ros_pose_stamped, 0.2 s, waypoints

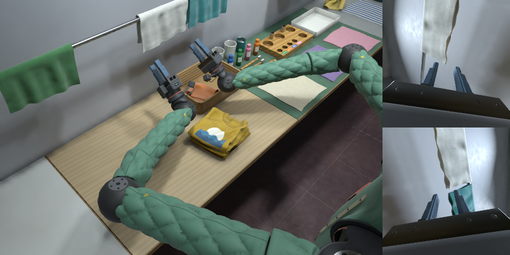R 963 -249 303, 77 17 61, -62 0 79, 38. L 965 -33 301, 79 -1 61, 61 0 -79, 39. Base. Camera 144 620 1027, 48 -51 -71, -71 -70 2
right_pose: {position: {x: 0.9633, y: -0.2489, z: 0.3025}, orientation: {x: 0.253, y: 0.363, z: 0.660, w: 0.607}}
right_gripper: {position: 0.0375}
left_pose: {position: {x: 0.9646, y: -0.0330, z: 0.3008}, orientation: {x: -0.308, y: 0.313, z: -0.636, w: 0.635}}
left_gripper: {position: 0.0386}
base: {forward: 0.0000, left: 0.0000, turn_left: 0.000}

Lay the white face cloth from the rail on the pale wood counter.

right_pose: {position: {x: 0.9653, y: -0.2488, z: 0.3050}, orientation: {x: 0.253, y: 0.363, z: 0.659, w: 0.608}}
left_pose: {position: {x: 0.9666, y: -0.0328, z: 0.3025}, orientation: {x: -0.308, y: 0.313, z: -0.635, w: 0.635}}
base: {forward: -0.0002, left: 0.0000, turn_left: 0.000}
